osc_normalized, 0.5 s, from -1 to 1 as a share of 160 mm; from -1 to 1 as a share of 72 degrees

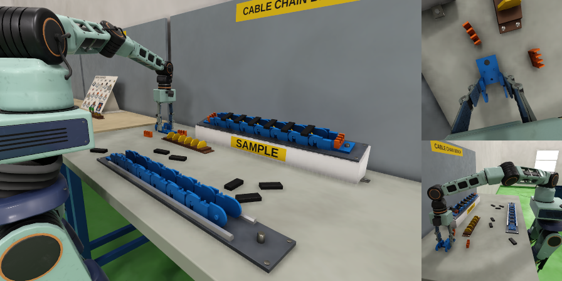R 611 370 34, 0 0 -100, -100 -1 0, 57. Base. Camera -79 -625 282, 69 67 -26, 70 -71 2

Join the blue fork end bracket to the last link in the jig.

[-0.037, -0.074, 0.207, 0.000, 0.000, 0.000, 0.31, 0.000, 0.000, 0.000]
